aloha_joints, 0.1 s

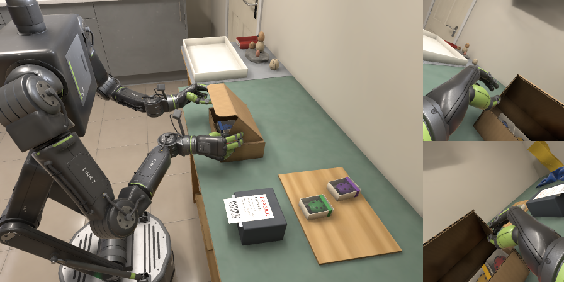R joints 23 23 -62 103 -61 -74 158, 533 -89 942, 91 38 -17, 41 -87 29, 1, tips 16 38 124, 24 56 126, 6 52 124, -10 42 56, -22 42 51. L joints 3 29 -43 115 -65 -59 153, 493 151 948, 89 -41 -18, -45 -84 -31, 16, tips 15 -31 124, 23 -62 125, 7 -63 125, -10 -40 66, -21 -39 59. Torso joints 447. Base. Camera 323 -775 1516, 14 76 -64, 98 -18 0
[0.057, 0.510, -0.744, 2.011, -1.142, -1.024, 2.677, 0.16, 0.015, -0.031, 0.124, 0.023, -0.062, 0.125, 0.007, -0.063, 0.125, -0.010, -0.040, 0.066, -0.021, -0.039, 0.059, 0.396, 0.409, -1.084, 1.796, -1.059, -1.299, 2.764, 0.01, 0.016, 0.038, 0.124, 0.024, 0.056, 0.126, 0.006, 0.052, 0.124, -0.010, 0.042, 0.056, -0.022, 0.042, 0.051, 0.447, 0.000, 0.000, 0.000]

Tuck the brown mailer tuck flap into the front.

[0.055, 0.648, -0.695, 2.125, -1.024, -0.984, 2.602, 0.59, 0.015, -0.007, 0.124, 0.023, -0.086, 0.125, 0.007, -0.086, 0.125, -0.010, -0.040, 0.066, -0.021, -0.039, 0.060, 0.396, 0.410, -1.087, 1.796, -1.054, -1.293, 2.760, 0.00, 0.014, 0.046, 0.122, 0.022, 0.045, 0.123, 0.006, 0.050, 0.123, -0.010, 0.043, 0.056, -0.021, 0.041, 0.051, 0.447, 0.000, 0.000, 0.000]
